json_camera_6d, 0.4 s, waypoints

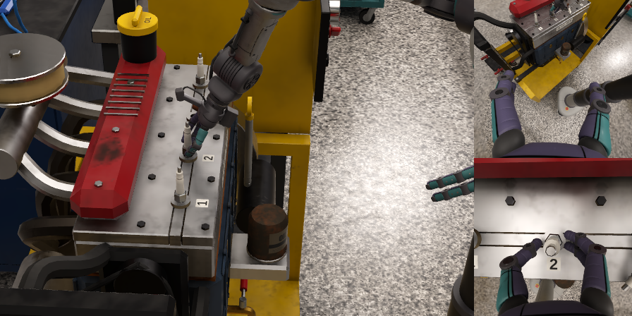R -82 -21 1336, -49 72 50, -4 -59 81, 26, tips 0 -19 96, 8 18 97, -8 18 96. L 263 18 900, -50 18 85, 75 -39 53, 83, tips 0 50 96, 8 -49 97, -8 -49 97. Camera 789, 1 -81 -58
{"right": {"position": [-0.082, -0.021, 1.336], "rotation": [-0.871, -0.375, -0.316, -0.041, -0.587, 0.809], "gripper": 0.026, "thumb": [0.000, -0.019, 0.096], "index": [0.008, 0.018, 0.097], "middle": [-0.008, 0.018, 0.096]}, "left": {"position": [0.263, 0.018, 0.900], "rotation": [-0.424, -0.904, -0.059, 0.754, -0.388, 0.531], "gripper": 0.083, "thumb": [0.000, 0.050, 0.096], "index": [0.008, -0.049, 0.097], "middle": [-0.008, -0.049, 0.097]}}

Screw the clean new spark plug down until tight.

{"right": {"position": [-0.085, -0.019, 1.338], "rotation": [-0.997, -0.024, -0.076, -0.048, -0.585, 0.809], "gripper": 0.026, "thumb": [0.000, -0.019, 0.096], "index": [0.008, 0.018, 0.096], "middle": [-0.008, 0.018, 0.096]}, "left": {"position": [0.263, 0.018, 0.900], "rotation": [-0.424, -0.904, -0.058, 0.754, -0.387, 0.531], "gripper": 0.083, "thumb": [0.000, 0.050, 0.096], "index": [0.008, -0.049, 0.097], "middle": [-0.008, -0.049, 0.097]}}
